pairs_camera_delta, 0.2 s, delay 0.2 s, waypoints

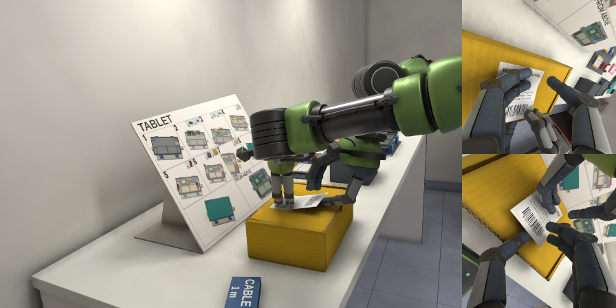R 180 76 807, -49 68 55, -41 -73 54, 23, tips 0 -21 145, 12 19 146, -12 19 146. L 113 72 846, 16 69 71, 12 -73 68, 24, tips 0 21 145, 12 -19 146, -12 -20 147. Base. Camera 1200, -8 -96 -26

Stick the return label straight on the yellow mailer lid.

R: position x=+2 y=+2 z=+0 rotation rx=+0.0 ry=+0.0 rz=-0.1 grip=+1 thumb thumb_x=+0 thumb_y=+1 thumb_z=+1 index index_x=+0 index_y=-1 index_z=-1 middle middle_x=+0 middle_y=+0 middle_z=-1 | L: position x=+2 y=+7 z=+1 rotation rx=-0.1 ry=-0.4 rz=+0.3 grip=+11 thumb thumb_x=+0 thumb_y=+0 thumb_z=+0 index index_x=+0 index_y=-14 index_z=+4 middle middle_x=+0 middle_y=-9 middle_z=+3 | base forward=-1 left=+1 turn_left=+0.0
